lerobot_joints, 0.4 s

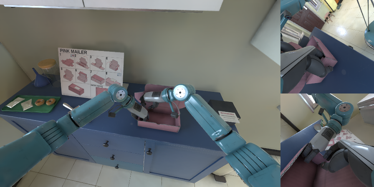R joints 53 9 -45 76 65 -59 -46, 550 48 883, 19 22 -96, 15 96 25, 14, tips 16 32 123, 21 60 125, 4 62 125. L joints 48 23 -48 86 64 -72 -59, 506 82 819, 20 6 -98, 7 99 8, 3, tips 18 -40 122, 21 -58 124, 6 -57 121. Torso joints 302. Base. Head 10 44. Camera 151 15 1361, 71 13 -69, 18 -98 0
{"right_j1.pos": 52.6, "right_j2.pos": 8.9, "right_j3.pos": -45.4, "right_j4.pos": 75.8, "right_j5.pos": 64.5, "right_j6.pos": -59.0, "right_j7.pos": -46.3, "right_grip.pos": 15, "right_thumb_x.pos": 15.8, "right_thumb_y.pos": 32.2, "right_thumb_z.pos": 123.2, "right_index_x.pos": 21.1, "right_index_y.pos": 60.2, "right_index_z.pos": 124.8, "right_middle_x.pos": 4.4, "right_middle_y.pos": 62.2, "right_middle_z.pos": 124.7, "left_j1.pos": 47.8, "left_j2.pos": 23.3, "left_j3.pos": -47.7, "left_j4.pos": 85.9, "left_j5.pos": 64.2, "left_j6.pos": -71.9, "left_j7.pos": -58.6, "left_grip.pos": 3, "left_thumb_x.pos": 17.9, "left_thumb_y.pos": -39.5, "left_thumb_z.pos": 122.4, "left_index_x.pos": 21.3, "left_index_y.pos": -57.7, "left_index_z.pos": 123.9, "left_middle_x.pos": 5.9, "left_middle_y.pos": -56.9, "left_middle_z.pos": 121.5, "t1.pos": 302.0, "forward.pos": 0.0, "left.pos": 0.0, "turn_left.pos": 0.0, "pan.pos": 10.1, "tilt.pos": 43.9}

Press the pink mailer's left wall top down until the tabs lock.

{"right_j1.pos": 52.7, "right_j2.pos": 7.1, "right_j3.pos": -46.1, "right_j4.pos": 73.8, "right_j5.pos": 63.6, "right_j6.pos": -57.8, "right_j7.pos": -46.4, "right_grip.pos": 21, "right_thumb_x.pos": 15.4, "right_thumb_y.pos": 28.6, "right_thumb_z.pos": 124.1, "right_index_x.pos": 21.1, "right_index_y.pos": 63.5, "right_index_z.pos": 125.3, "right_middle_x.pos": 4.4, "right_middle_y.pos": 63.6, "right_middle_z.pos": 125.0, "left_j1.pos": 47.6, "left_j2.pos": 23.3, "left_j3.pos": -47.7, "left_j4.pos": 85.7, "left_j5.pos": 64.0, "left_j6.pos": -71.6, "left_j7.pos": -58.8, "left_grip.pos": 0, "left_thumb_x.pos": 21.5, "left_thumb_y.pos": -68.5, "left_thumb_z.pos": 107.5, "left_index_x.pos": 20.2, "left_index_y.pos": -43.0, "left_index_z.pos": 117.7, "left_middle_x.pos": 5.0, "left_middle_y.pos": -41.4, "left_middle_z.pos": 112.2, "t1.pos": 301.8, "forward.pos": 0.0, "left.pos": 0.0, "turn_left.pos": 0.0, "pan.pos": 10.1, "tilt.pos": 43.9}
